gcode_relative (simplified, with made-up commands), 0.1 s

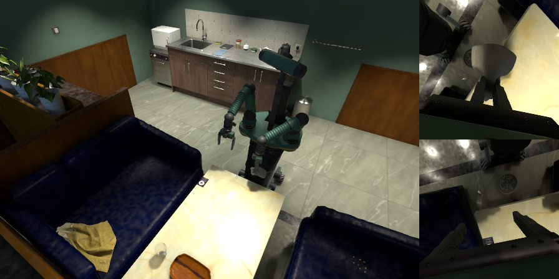R 465 -230 920, 13 0 -99, 1 100 0, 110. L 502 61 839, 14 2 -99, 92 36 14, 17. Base. Camera 1681 345 2131, -65 -39 -65, -52 86 0

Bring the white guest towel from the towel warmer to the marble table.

T2 G91 G1 X0.0 Y0.0 Z0.0 A0.0 B0.0 C0.0 S9.4
M100 (base) 7.5 0.9 -0.1
